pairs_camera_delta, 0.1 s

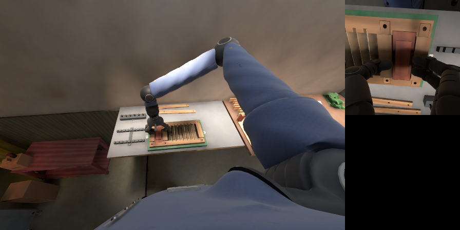R -111 128 883, 4 65 76, -100 9 -3, 44, tips 0 -34 159, 15 33 160, -15 33 160. Base. Head -15 50. Camera 837, 0 -63 -77

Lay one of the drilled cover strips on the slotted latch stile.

position x=+2 y=-9 z=-6 rotation rx=-0.1 ry=-1.0 rz=-1.1 grip=+1 thumb thumb_x=+0 thumb_y=+0 thumb_z=+0 index index_x=+0 index_y=+0 index_z=+0 middle middle_x=+0 middle_y=+0 middle_z=+0 | base forward=+0 left=+0 turn_left=+0.0
